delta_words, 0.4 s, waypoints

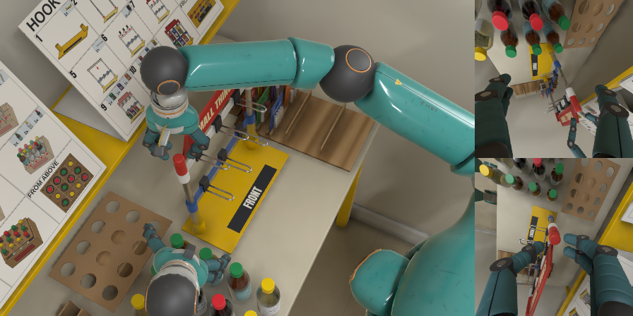R -162 846 545, -7 100 3, -99 -7 16, 30, tips 0 -24 146, 12 23 146, -12 22 146. L -147 905 376, -6 76 64, -87 -35 34, 126, tips 0 75 145, 12 -74 147, -12 -74 147. Base. Camera 1208, -5 85 53, 100 6 0

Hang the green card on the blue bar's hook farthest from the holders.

R right 42 up 52 away 81 tipnear 2 cw 5 tipleft 6 close 1t500500500i500500500m500500500 L right 0
